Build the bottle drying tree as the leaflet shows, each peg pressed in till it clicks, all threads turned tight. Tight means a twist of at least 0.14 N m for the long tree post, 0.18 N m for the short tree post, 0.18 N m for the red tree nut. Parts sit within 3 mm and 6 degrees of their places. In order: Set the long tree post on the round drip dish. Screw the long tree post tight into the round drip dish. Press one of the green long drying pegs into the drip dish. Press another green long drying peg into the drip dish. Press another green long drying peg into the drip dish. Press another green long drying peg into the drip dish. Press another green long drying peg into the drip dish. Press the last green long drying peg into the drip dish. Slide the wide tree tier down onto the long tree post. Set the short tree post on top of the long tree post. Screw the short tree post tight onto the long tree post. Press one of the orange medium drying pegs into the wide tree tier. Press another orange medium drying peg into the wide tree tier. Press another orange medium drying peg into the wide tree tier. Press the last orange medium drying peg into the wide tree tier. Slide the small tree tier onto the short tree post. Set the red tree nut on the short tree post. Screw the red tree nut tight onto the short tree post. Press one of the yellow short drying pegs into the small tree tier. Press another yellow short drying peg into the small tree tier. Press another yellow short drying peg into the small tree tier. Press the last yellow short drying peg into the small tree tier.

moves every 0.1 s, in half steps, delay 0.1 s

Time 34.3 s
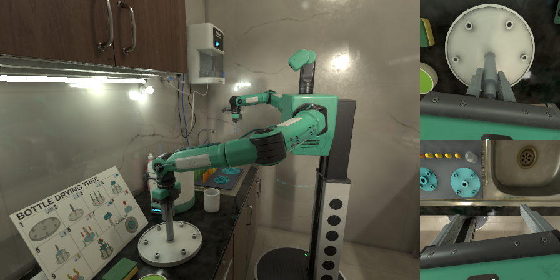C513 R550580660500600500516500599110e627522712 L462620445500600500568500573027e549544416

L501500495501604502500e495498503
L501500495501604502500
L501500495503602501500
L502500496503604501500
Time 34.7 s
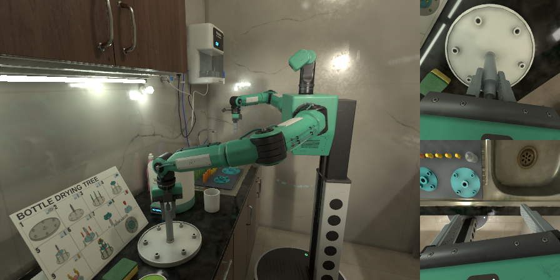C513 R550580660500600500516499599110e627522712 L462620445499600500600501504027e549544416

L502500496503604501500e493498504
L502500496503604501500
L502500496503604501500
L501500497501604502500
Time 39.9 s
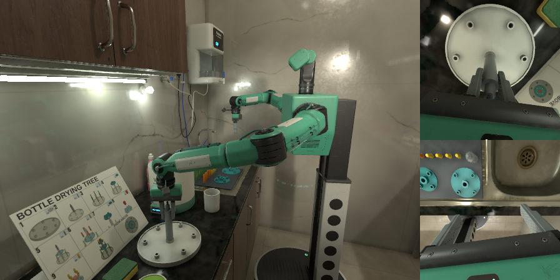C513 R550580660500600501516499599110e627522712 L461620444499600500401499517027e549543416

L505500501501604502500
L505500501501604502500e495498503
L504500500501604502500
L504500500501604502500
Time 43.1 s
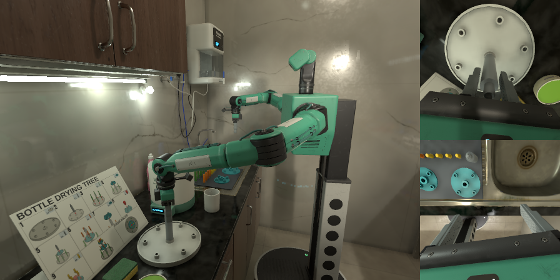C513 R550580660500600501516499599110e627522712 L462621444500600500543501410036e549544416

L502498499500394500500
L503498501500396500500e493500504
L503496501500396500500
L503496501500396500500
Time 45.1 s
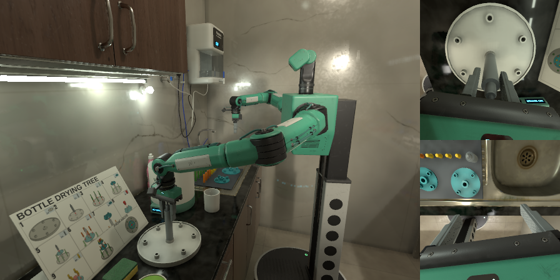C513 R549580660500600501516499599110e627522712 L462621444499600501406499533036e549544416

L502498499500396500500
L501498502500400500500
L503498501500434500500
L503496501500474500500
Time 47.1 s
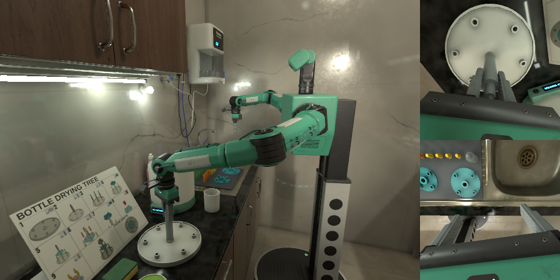C513 R549580660500600501516499599110e627522712 L461621444500600500453500588027e549543416

L506500499501602502500
L505502497501602502500e497500502
L504502495501602502500
L504502495503602501500
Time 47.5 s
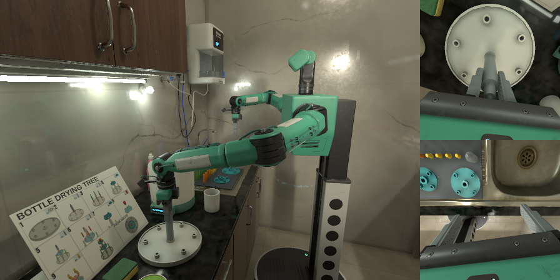C513 R550580660500600500516499599110e627522712 L461621445500600500527500596027e549544416

L504504495503602501500
L501504495503602501500e498500504
L501506495503602501500
L501506495503602501500
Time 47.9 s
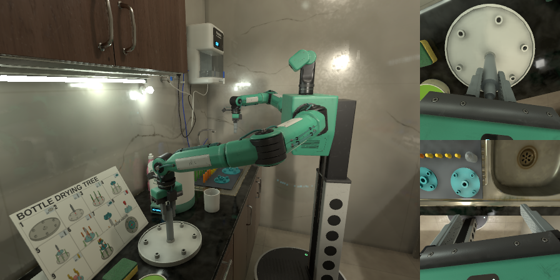C513 R550580661500600500516500599110e627522712 L462621445499600500586500551027e549544416

L503508493503602501500
L503510493503602501500e497502502
L502510492503602501500e495500503
L500512493501602502500e495504503
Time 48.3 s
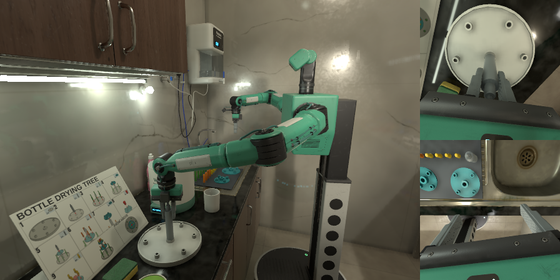C513 R550580661500600500516500599110e627522712 L462621445499600500597501477027e549544416

L500512493501602502500e495506503
L500514493501598502500e495506503
L500514493501564502500e495506503
L499514494501526502500
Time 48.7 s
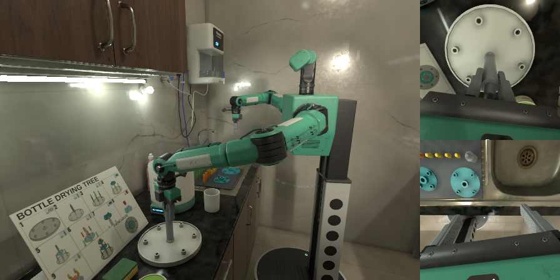C513 R550580661500600500516500599110e626522712 L462621445499600500559501419027e549544416

hold
hold
L499514494500504500500
L499514494500508500500
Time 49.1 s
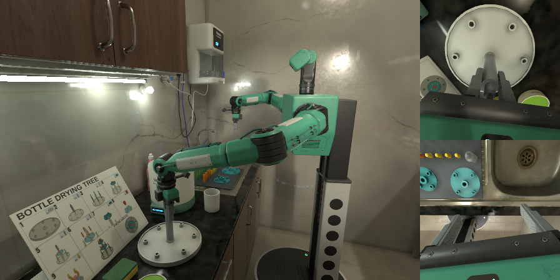C513 R550580661500600500516500599110e626522712 L462621445499600500555501416027e549544416

hold
hold
L501502497500500500500
hold
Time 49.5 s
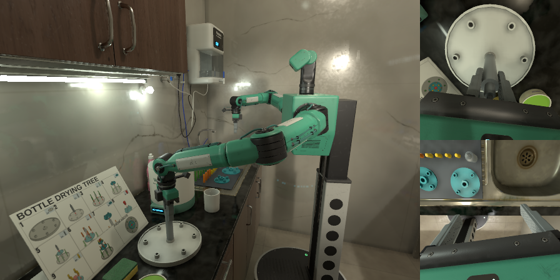C513 R550580661500600500516500599110e626522712 L462621445499600500553501415027e549544416

hold
hold
L502498499
hold
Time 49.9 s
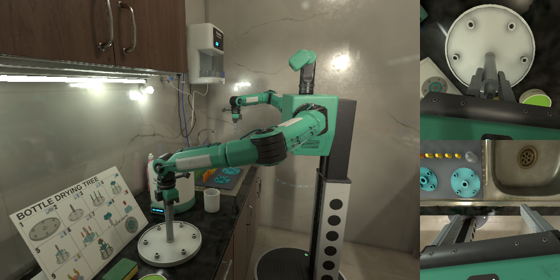C513 R550580660500600500516499599110e627522712 L462621445499600500553501415027e549544416

hold
hold
L503498501
hold
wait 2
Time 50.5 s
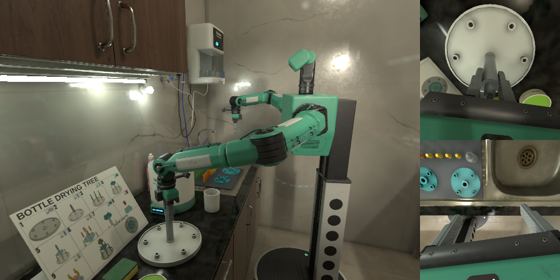C513 R549580660500600501516499599110e627522712 L462621445499600500553501415027e549543416

hold
L503498501500500500513
hold
hold
L502498499
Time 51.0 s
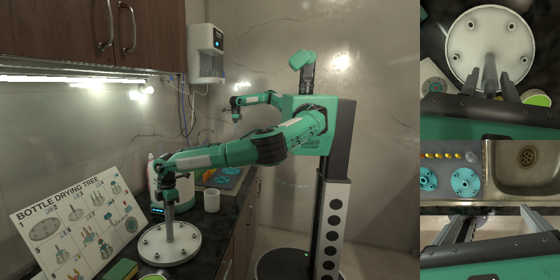C513 R550580660500600501516499599110e627522712 L462621445499600500553501415040e549543416

L501490497500494500500
L500472496500480500500
L500448496500466500500
L502426499500460500500
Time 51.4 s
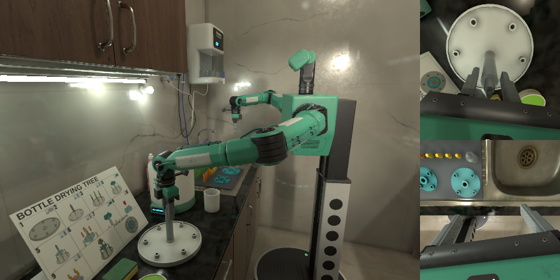C513 R549580660500600501516499599110e627522712 L461615444499600500564501423040e550542415

L514422512500460500500
L540436539500462500500
Re495496499 L563460567500462500486e520482483
L582486587500460500500e520488483
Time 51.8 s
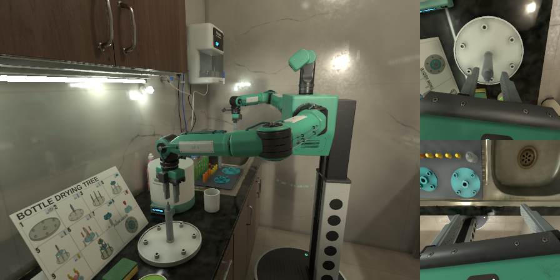C513 R550580660501600501516499599110e627522712 L469602452499600500584501445026e554537411

L588500597502460499500
L591506599501460497500
L590508600501460497500
L588508601502460499500
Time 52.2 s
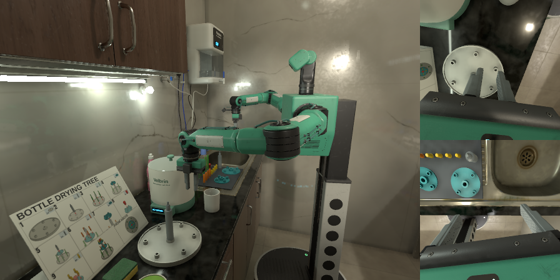C513 R550580660500600501516499599110e627522712 L488603473499600500596501473026e557537409

L583508604502460499500e476504519
L575506611502460499500e462502530
L563508618502460499500e444504547
L547508623499460498500e428506566
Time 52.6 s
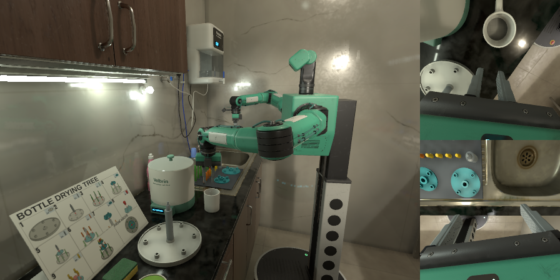C513 R550580660500600501516499599110e627522712 L503604496499600501600501503026e550538415

L529506627499460498500
L512508630502460499500
L496508630502460499500
L482506627502460499500e427510613
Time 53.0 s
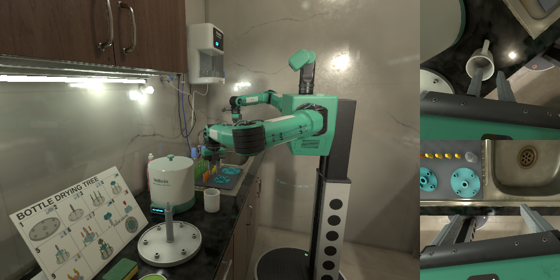C513 R549580660501600501516499599110e627522712 L506606525500600500595500532026e532541435

L466504623501460502500
L452504619501460502500
L447506618500460500500
L443506615501460502500e464510624
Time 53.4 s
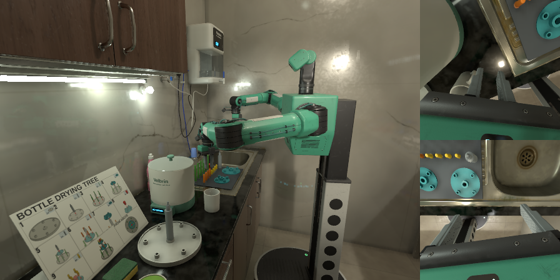C513 R550580661500600501516499599110e627522712 L497607552500600500581500559026e520543461

L440506615503460501500e472506626
L439504613503460501500
L442504606501460502500
L448508596501460502500
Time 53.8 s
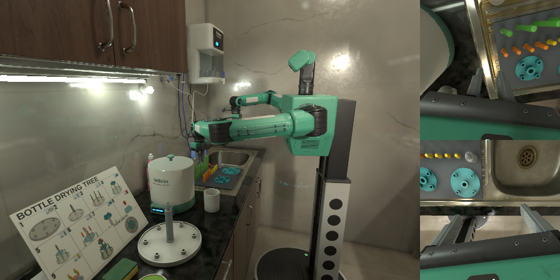C513 R550580661500600500516499599110e627522712 L485609577500600500560500580026e516545488

L459516576501460502500
L475526540501460502500
L488526512502468503500
L496514498
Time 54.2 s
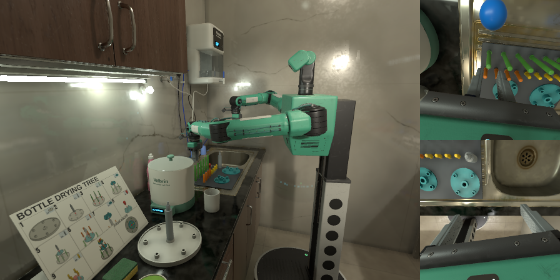C513 R550580661500600500516500599110e627522712 L479614588500600500535500594026e517549502

L499502494501496502500
hold
hold
hold
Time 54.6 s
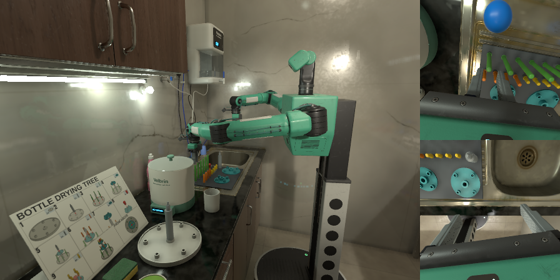C513 R550580661500600500516500599110e627522712 L478614588499600501534500594026e517549502

hold
L501498495
L501498495
hold
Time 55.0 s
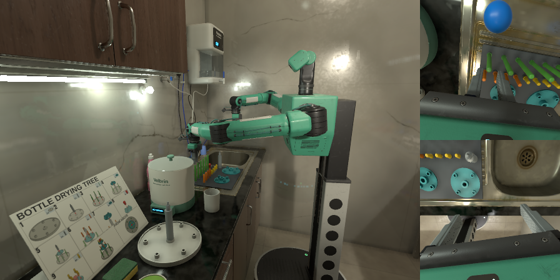C513 R550580660500600500516500599110e627522712 L478614588499600501534500594026e517549502

L501498497
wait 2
L502512496
L502530496e503512510
L502546496e504518514
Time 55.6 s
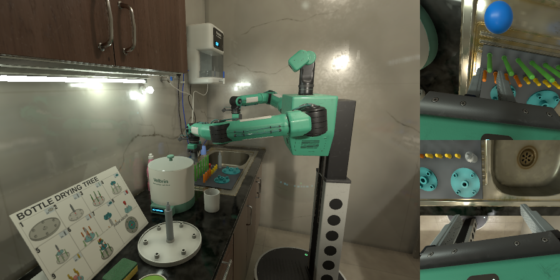C513 R550580661500600500516500599110e627522712 L478617588499600501534500594026e518550502

L502550499
L503546498
L502534496500500500500
L502518496
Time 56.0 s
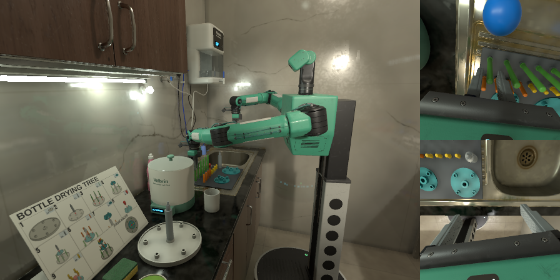C513 R549580661500600500516500599110e627522712 L478627588499600501534500594026e519555504

L502504499
hold
L503498498500500500474
hold
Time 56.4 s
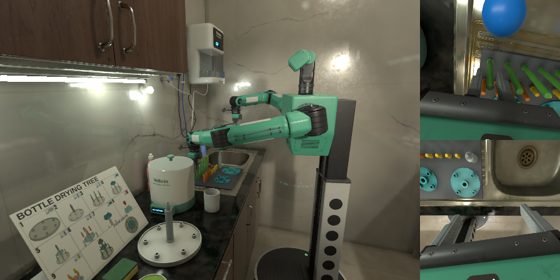C513 R550580661500600500516500599110e627522712 L478628588499600501534500594026e519556504

hold
hold
hold
hold
L501478497
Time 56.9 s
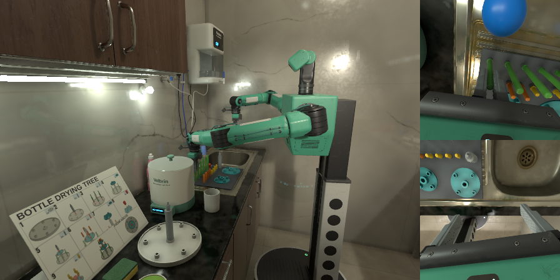C513 R550580661500600500516500599110e627522712 L478629588499600500534500594011e519556504

L501454497
L503432493
L506422487
L512408465e490450459
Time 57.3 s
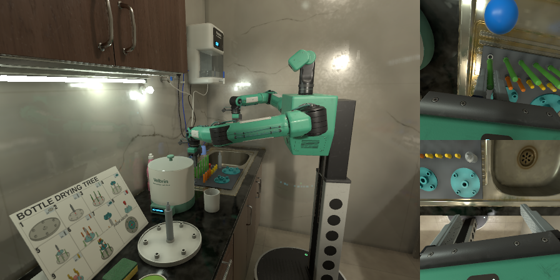C513 R550580661500600500516500599110e627522712 L478616587499600500534500594011e517550501

L523406440e490444432
L535428410
L543456388
L544478378
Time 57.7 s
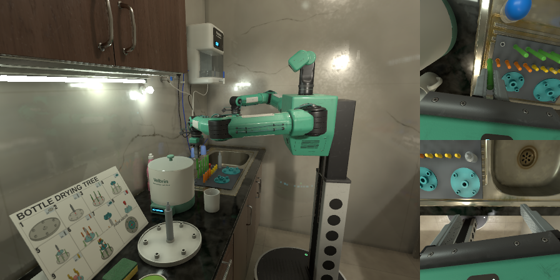C513 R550580661500600500516500599110e627522712 L485601569499600501534500594011e516541480

L545492376
L547496375e531498379
L545496376e540492379
L538498373e547494384
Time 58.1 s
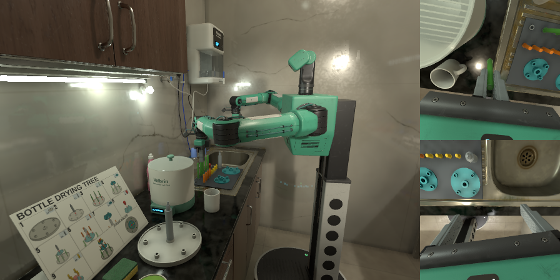C513 R549580661500600500516500599110e627522712 L493599543499600501534500594011e523540453

L528500372e555498386
L513498369e561496394
L500496370e564498404
L485496372e562494417
